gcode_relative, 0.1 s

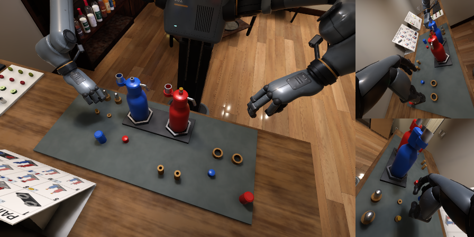R 549 -286 129, -1 1 -100, 39 92 1, 9, tips 17 29 108, 26 64 109, 6 44 75, -13 40 67. L 540 317 307, 0 0 -100, -51 86 0, 69, tips 17 -4 124, 27 -89 125, 6 -89 125, -13 -41 66. Base. Camera 910 147 704, -54 -13 -83, -28 96 4

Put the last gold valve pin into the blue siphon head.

T1 G91 G1 X0.4 Y-6.9 Z-13.4 A0.0 B0.0 C2.2 S8.5
